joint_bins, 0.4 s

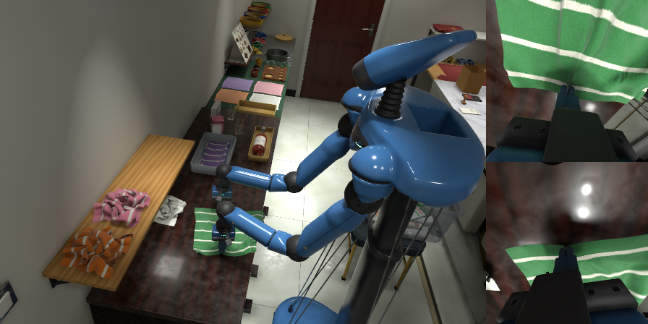R joints -1 24 72 1 -95 78, 591 -205 26, 3 1 -100, -97 -23 -3, 3. L joints -21 19 81 -1 -99 -56, 530 48 28, 2 1 -100, -97 -22 -3, 3. Torso joints 789. Base. Camera 350 1118 1247, 9 -82 -57, -98 -16 7

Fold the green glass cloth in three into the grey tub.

129 123 159 130 113 128 13 126 125 154 123 113 130 14 128 128 128 128
